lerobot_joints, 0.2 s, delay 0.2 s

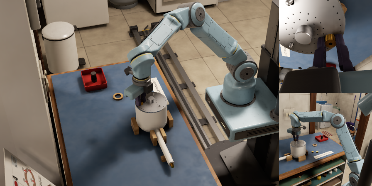R joints 3 36 44 74 -53 95 -111, 581 212 1035, 0 0 -100, 84 54 0, 16. Torso joints 428. Camera 911 1550 2172, -18 -76 -62, -97 26 -3
{"j1.pos": 2.8, "j2.pos": 36.0, "j3.pos": 44.3, "j4.pos": 74.0, "j5.pos": -53.4, "j6.pos": 95.1, "j7.pos": -111.2, "grip.pos": 23, "t1.pos": 428.0}

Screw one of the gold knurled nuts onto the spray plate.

{"j1.pos": -1.6, "j2.pos": 34.3, "j3.pos": 36.9, "j4.pos": 73.6, "j5.pos": -48.5, "j6.pos": 93.8, "j7.pos": -65.4, "grip.pos": 0, "t1.pos": 427.2}
